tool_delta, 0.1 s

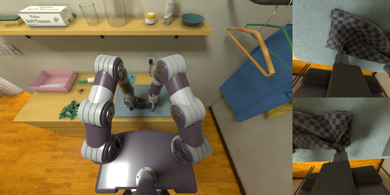R 51 723 366, 0 100 1, 99 0 13, 3. L -117 732 380, 0 100 0, 100 0 0, 2. Base. Head 0 57. Camera 1672, 0 84 54, 100 0 0

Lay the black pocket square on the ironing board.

R491503498500500484502 L500500500500500500498 B500500500
